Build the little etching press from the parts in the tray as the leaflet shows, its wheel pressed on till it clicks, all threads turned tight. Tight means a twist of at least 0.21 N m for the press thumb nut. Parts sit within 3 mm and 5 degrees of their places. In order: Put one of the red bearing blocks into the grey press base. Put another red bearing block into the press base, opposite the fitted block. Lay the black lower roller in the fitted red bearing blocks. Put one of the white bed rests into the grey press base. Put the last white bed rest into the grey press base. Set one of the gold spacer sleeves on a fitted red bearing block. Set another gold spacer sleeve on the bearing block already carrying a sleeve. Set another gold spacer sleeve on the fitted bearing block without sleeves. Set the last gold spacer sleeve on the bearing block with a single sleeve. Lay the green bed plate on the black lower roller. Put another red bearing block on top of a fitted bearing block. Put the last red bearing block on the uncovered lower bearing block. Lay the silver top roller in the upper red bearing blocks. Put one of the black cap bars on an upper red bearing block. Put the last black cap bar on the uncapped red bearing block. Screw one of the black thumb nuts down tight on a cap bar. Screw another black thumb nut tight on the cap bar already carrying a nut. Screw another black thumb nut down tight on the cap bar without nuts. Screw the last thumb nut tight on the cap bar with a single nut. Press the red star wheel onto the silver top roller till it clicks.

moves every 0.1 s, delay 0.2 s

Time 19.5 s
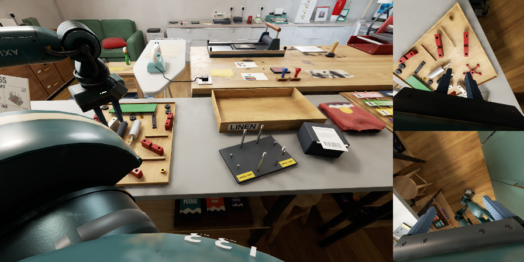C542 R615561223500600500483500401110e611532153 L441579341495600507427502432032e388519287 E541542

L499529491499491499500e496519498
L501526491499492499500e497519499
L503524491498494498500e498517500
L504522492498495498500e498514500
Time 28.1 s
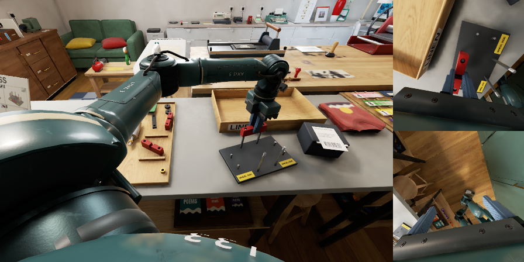C542 R615562223500600500483500401110e611533153 L553600358500600500529500404018e478543346 E541542

L500528500
L500524500
L500517501
L500511500
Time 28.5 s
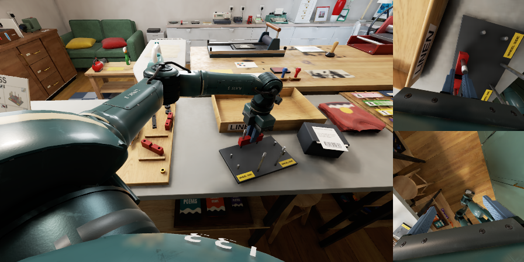C542 R615562223500600500483500401110e611532153 L553612358500600500529500404018e479548345 E541542

hold
L500501500
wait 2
L500502500500500500510
L500502500500500500507
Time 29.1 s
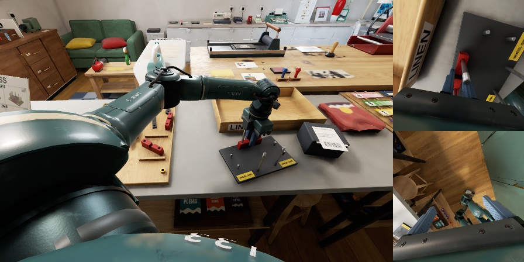C542 R615562224500600500483500401110e611533153 L553615359500600500529500404018e479551345 E541542

L500501500
hold
L500491500e499493501
L500476500e498486502
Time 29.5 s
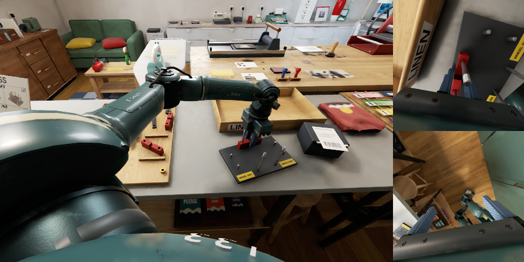C542 R615562223500600500483500401110e611533153 L553616359500600500529500404025e479551345 E541542

L500460500e499480503
L501450499
L496447501500500500540
L487449503500500500540
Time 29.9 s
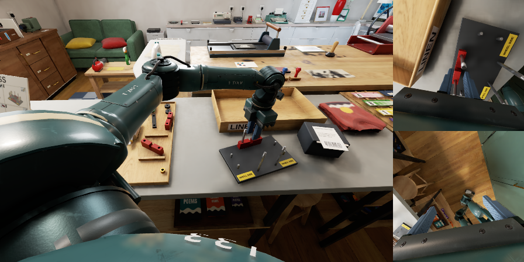C542 R615561223500600500483500401110e611532153 L553603359500600501529500404025e479544346 E541542

L470464507499501500540
R500500500 L454483511499502500540
L443498513499502500540
L440503514500501500540
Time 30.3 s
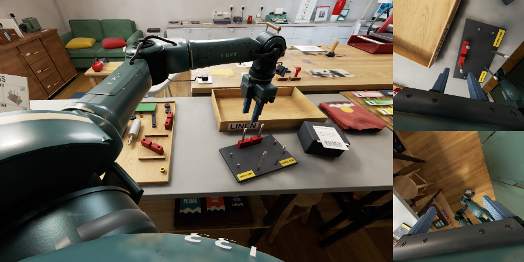C542 R615560224500600500483500401110e611532153 L544584361500600500528500404047e472536347 E541542

L440506514500501500540
L441507513500502501540
L441509513e450502488
L441509513500502500500e453501485
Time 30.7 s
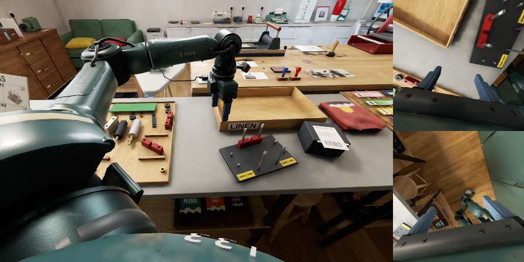C542 R615560223500600500483500401110e611532153 L519586367501600500526500404083e448537347 E541542

L441509513e455501482
L441510513499502501500
L441509513
L441509513500501501500
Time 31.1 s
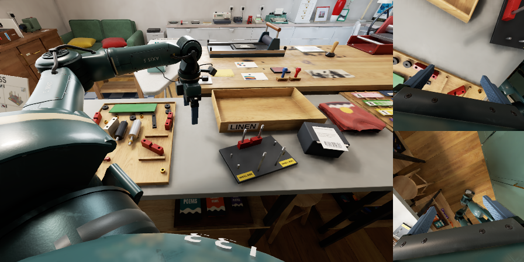C542 R615561223500600500483500401110e611532153 L494591373501600500524500403110e427539341 E541542

L441509513500501500500
L441509513500502500500
L440509513500502500500
L441508513
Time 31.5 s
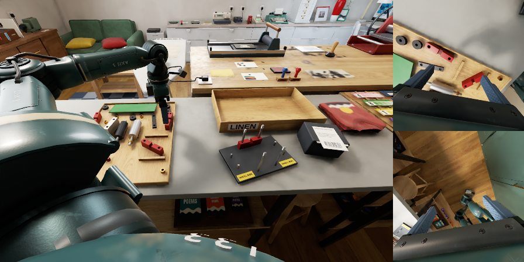C542 R615561223500600500483500401110e611532153 L468595379500600500522500402110e412540331 E541542

L441509512500502500500
L441509513
L441509512500502501500
L442509512
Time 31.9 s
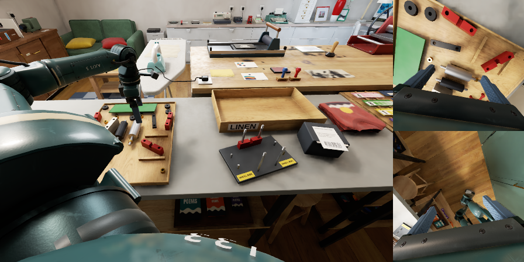C542 R615561223500600500483500401110e611532153 L443599385501600500519500402110e403540322 E541542

L442509512500502500500
L441509513
L442509512500502500500
L444509512
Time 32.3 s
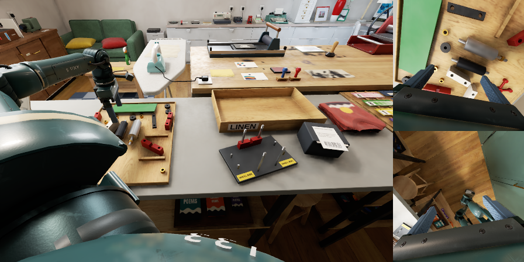C542 R615561223500600500483500401110e611532153 L418603391501600499516499401110e399540318 E541542

L450507511501502501500
L462505509
L477504505
L491502502
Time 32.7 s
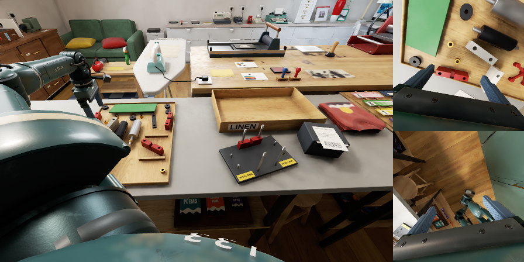C542 R615561223500600500483500401110e611532153 L395606397501600500514500401110e402540322 E541542

L498500501
hold
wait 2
L498512501
L496524502
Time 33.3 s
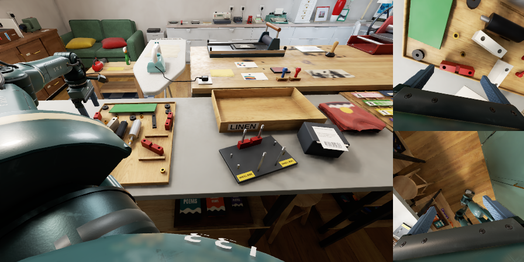C542 R615561223500600500483500401110e611532153 L391607398500600500514500401110e404541324 E541542

L496525502
L498517501
L500508500
hold
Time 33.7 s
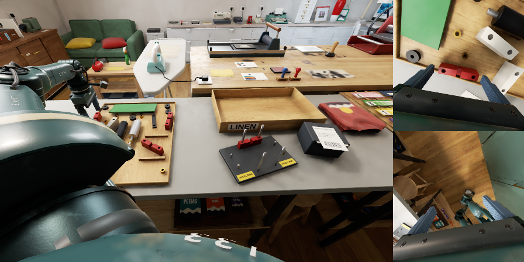C542 R615561223500600500483500401110e611532153 L390615398500600500514500401110e407543327 E541542

hold
L500500500500500500481
hold
hold
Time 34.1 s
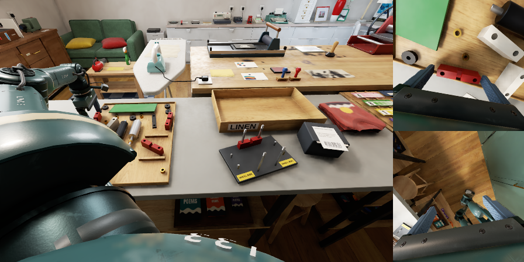C542 R615561223500600500483500401110e611532153 L390617398500600500514500401110e408544327 E541542

hold
hold
L500500500500500500493
L500500500500500500504
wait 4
L500484499
L502468498500501500500
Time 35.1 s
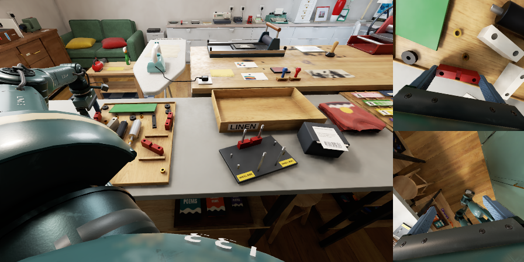C542 R615561223500600500483500401110e611532153 L390617398500600500514500401096e408544328 E541542

L509458496500502499500
L520457493500504499500
L536470487500508500500
L550485482500512500500
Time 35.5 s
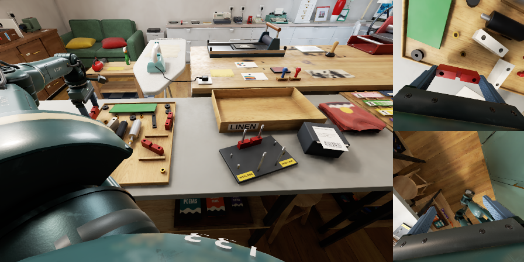C542 R615561223500600500483500401110e611532153 L391606397501600500512500401096e404541324 E541542

L557493480499514500500
L559496479499514500500e493500492
L559497479499514499500e497502496
L559496479499514499500e500502500
